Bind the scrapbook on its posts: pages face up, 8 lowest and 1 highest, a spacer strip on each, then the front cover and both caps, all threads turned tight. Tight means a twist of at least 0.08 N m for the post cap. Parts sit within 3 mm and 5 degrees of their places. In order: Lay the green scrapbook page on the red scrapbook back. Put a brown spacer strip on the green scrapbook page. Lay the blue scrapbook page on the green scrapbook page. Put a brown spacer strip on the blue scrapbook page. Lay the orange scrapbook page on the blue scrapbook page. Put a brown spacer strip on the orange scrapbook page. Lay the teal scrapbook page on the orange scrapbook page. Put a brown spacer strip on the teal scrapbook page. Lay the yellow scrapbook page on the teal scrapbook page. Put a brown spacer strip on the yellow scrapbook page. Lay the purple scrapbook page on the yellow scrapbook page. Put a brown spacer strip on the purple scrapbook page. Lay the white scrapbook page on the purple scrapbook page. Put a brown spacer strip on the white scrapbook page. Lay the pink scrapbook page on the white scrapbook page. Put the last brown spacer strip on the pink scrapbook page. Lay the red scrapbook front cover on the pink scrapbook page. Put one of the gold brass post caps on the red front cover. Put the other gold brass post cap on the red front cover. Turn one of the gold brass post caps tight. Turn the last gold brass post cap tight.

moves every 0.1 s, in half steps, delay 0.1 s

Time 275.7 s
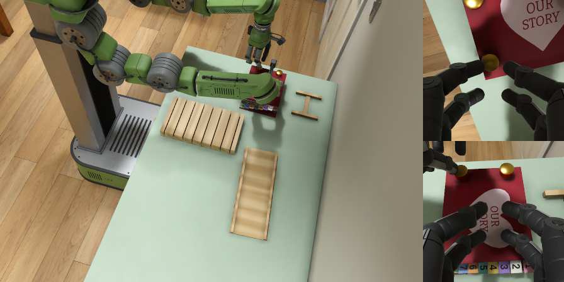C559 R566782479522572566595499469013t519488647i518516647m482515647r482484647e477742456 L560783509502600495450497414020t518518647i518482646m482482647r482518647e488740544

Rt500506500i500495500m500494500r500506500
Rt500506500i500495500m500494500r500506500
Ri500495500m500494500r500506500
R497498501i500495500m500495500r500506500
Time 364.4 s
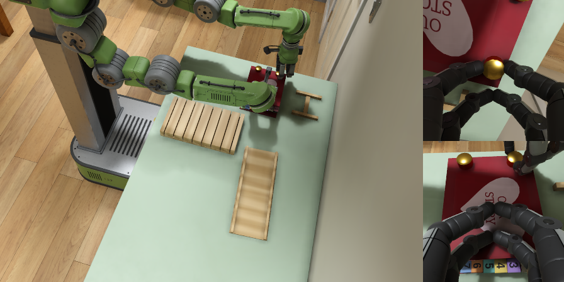C559 R564788478522571567596498471000t519495646i518508646m482505645r482492645e476744454 L585791502505600500504500600019t519517646i518482646m482495646r482505645e512741533

L499502491498558499500
L499502491498558499500
L497502490500558500500
L497502490500558500500
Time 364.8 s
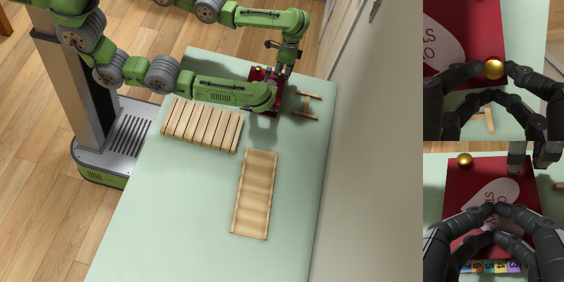C559 R564788478522571567596498471000t519495646i518508646m482505645r482492645e476744454 L585791501505600497546500589019t519517646i518482646m482495646r482505645e513742533

L496502492500558500500
L495502492500558500500
L495502492500558500500
L494502493500560500500
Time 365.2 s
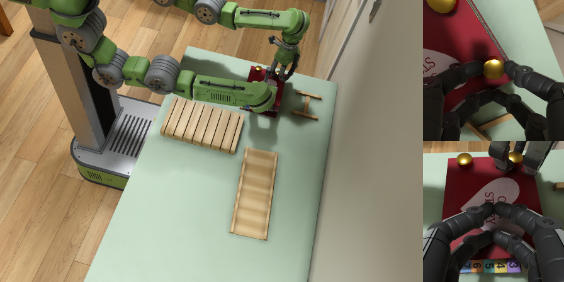C559 R564788478522571567596498471000t519495646i518508646m482505645r482492645e476744454 L584791499504600496580500561019t519517646i518482646m482495646r482505645e513743533

L491502497500560500500
L491502497498558499500
L491502497499558502500
L491502497499558502500
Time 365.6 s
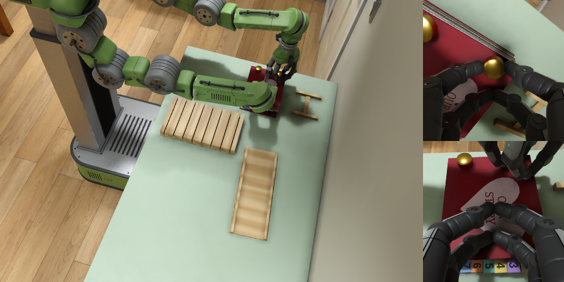C559 R564788478522571567596498471000t519495646i518508646m482505645r482492645e476744454 L582791499502600495598499520019t519517646i518483646m482495646r482505645e512744533

L491502497500558500500
L491502497500558500500
L490502498499558502500
L490502498497558501500
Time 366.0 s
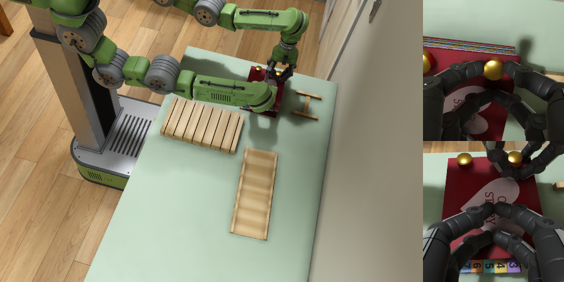C559 R564788478522571567596498471000t519495646i518508646m482505645r482492645e476744454 L580791499499600495597500477019t519517646i518483646m482495646r482505645e512745533

L491502501500558500500
L493502502500554500500
L493502502499546502500t499486494i501517494
L495502502499528502500
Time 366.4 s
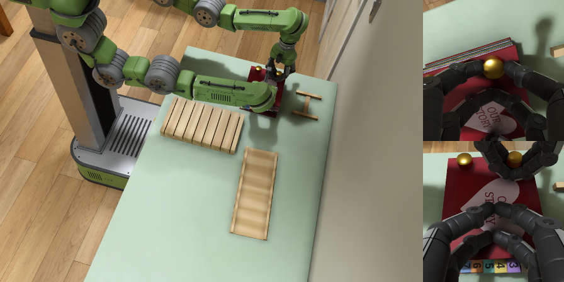C559 R564788478522571567596498471000t519495646i518508646m482505645r482492645e476744454 L578791499497600495580499440019t519517646i518482646m482495646r482505645e512746533

L499502502500512500500
hold
Li501518493
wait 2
Lt500493498i501509497m500509496r500491496
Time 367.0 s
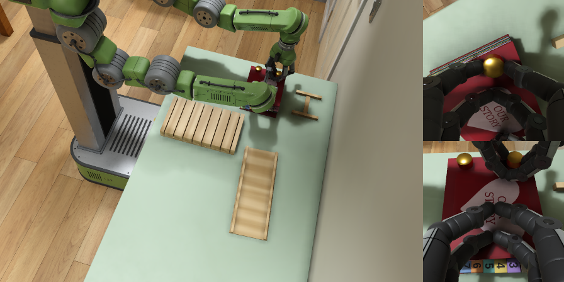C559 R564788478522571567596498471000t519495646i518508646m482505645r482492645e476744454 L578791499497600496574500433021t519518647i518481646m482494646r482506646e512746533

Lt501500500i500501500m500501500r500499500
Lt500501500i500499500m500499500r500501500
Lt500501500i500499500m500499500r500501500
Lt499502500i500498500m500498500r500502500
Lt500503500i500497500m500498500r500502500
Lt499509500i500490500m500487500r500513500
Lt499512500i500487500m500483500r500517500
Lt499512499i500487500
Lt500508499i500490500m500491500
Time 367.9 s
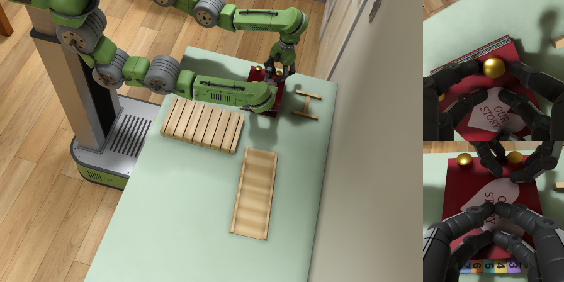C559 R564788478522571567596498471000t519495646i518508646m482505645r482492645e476744454 L578791499497600496574500433037t518527646i518474646m482483646r482517646e512746533

R492528504 L500500500t501500500r500504500
R492524504 L500496500t500495501i500496501
R492508504e503514499 L500480500t500493501i500501501
R492484504e503516499 L497456501i500506500
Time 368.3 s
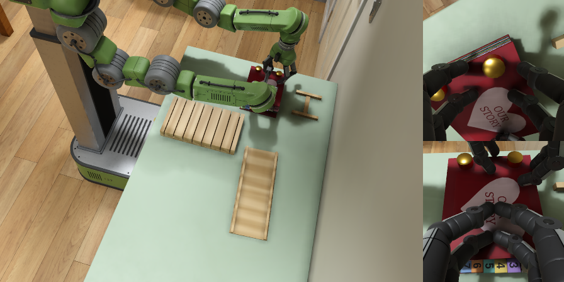C559 R564788478522571567596498471000t519495646i518508646m482506645r482493645e476744454 L578791499496600496574500433051t519531646i518464646m482474646r482525646e512746533

R485454505t500499499i500499499m500500499r500499500e497506501 L488436504t500504500i500501500m500493500r500507500e503476497
R475422510t500487501i500511501m500512502r500488502 L474420507i500501500
R464412512t500477501i500523501m500526502r500475502 L464412512
R459408512502498501500t500474501i500525501m500528501r500474501 L456408514
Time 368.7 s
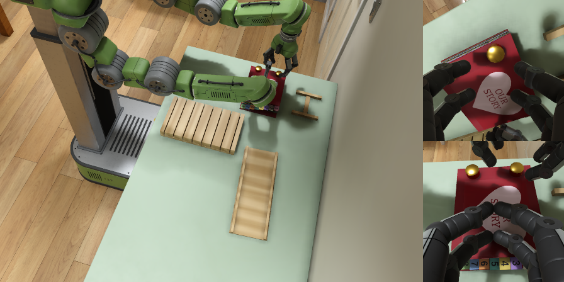C559 R562780479521571567596500471002t519492646i518509646m482508646r482490646e473745455 L576779499497600495574499433049t518531647i518467646m482470646r482530646e511741533

R464422512 L462424511
R476448508t500492499m500509499r500492499 L474448507
R488474504 L486474503
R496490500m500499500r500501500 L495490502
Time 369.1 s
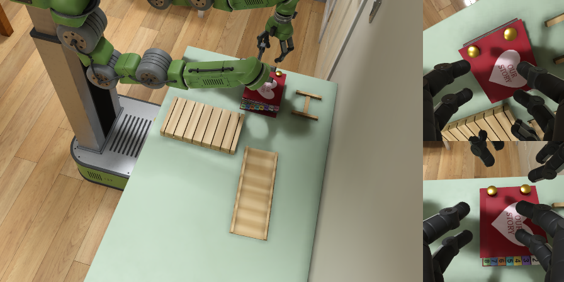C559 R554763481521571568596500471051t519466647i518533647m482535647r482465647e469739456 L569762502497600495574499433050t518533647i518467647m482467646r482533646e506728535

R497496501500500500500i500500499m500499500r500501500 L497498501
Rt500501500
Ri500499500
hold
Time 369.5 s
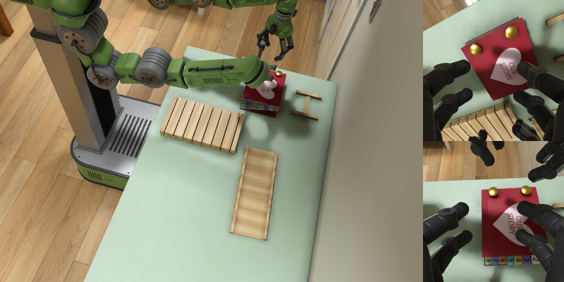C559 R554762481520571568596500471052t519466646i518534646m482534647r482466647e468738456 L569761502496600495574500433050t518533647i518467647m482467646r482533646e505726535

Rm500499500r500501500
R499500502 L495498502
Le497480501
L495498502
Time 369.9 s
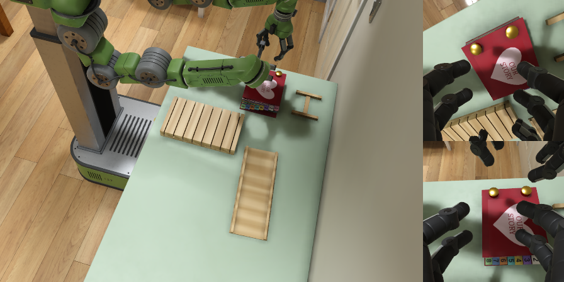C559 R554762481520571568596500471051t519467646i518533647m482534647r482466647e468738456 L568761502496600495574500433050t518533647i518467647m482467646r482533646e505726535

Le500482500
hold
hold
Le503488499
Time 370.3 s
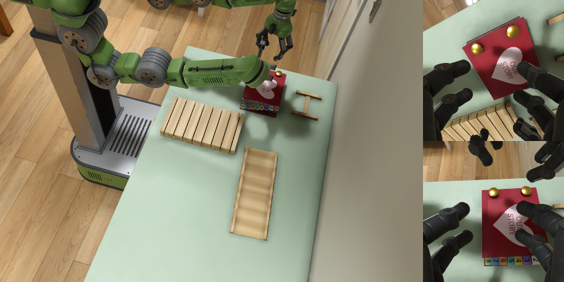C559 R554762481520571568596500471051t519467646i518533647m482534647r482467647e468738456 L568761502496600495574500433050t518533647i518467647m482467646r482533646e505726536

Re504502500 Le500484500
hold
L497498501
hold
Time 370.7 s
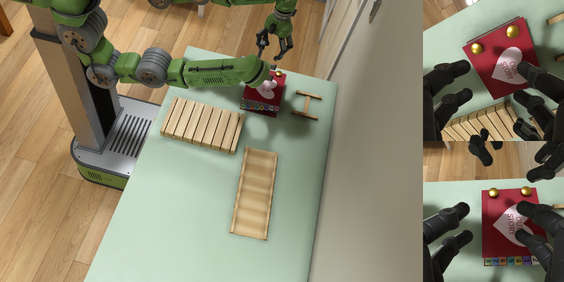C559 R554762481520571568596500471051t519467646i518533647m482534647r482467647e469738456 L568761502496600496574500433050t518533647i518467647m482467646r482533646e504723536

hold
hold
hold
hold
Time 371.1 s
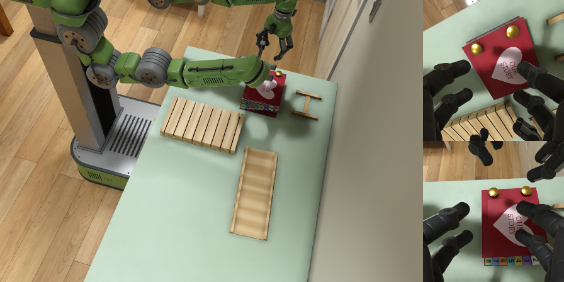C559 R554762481520571568596500471051t519467646i518533647m482534647r482467647e469738456 L568761502496600495574500433050t518533647i518467647m482467646r482533646e504723536

hold
hold
hold
hold
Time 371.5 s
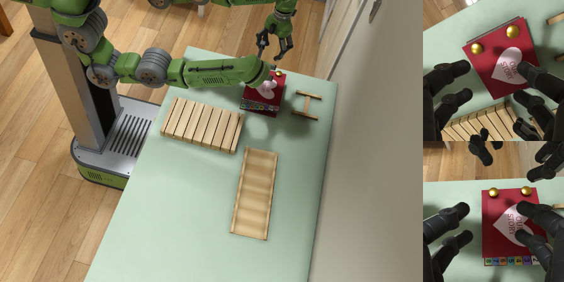C559 R554762481520571568596500471051t519467646i518533647m482534647r482467647e469738456 L568761502496600495574500433050t518533647i518467647m482467646r482533646e504723536

done
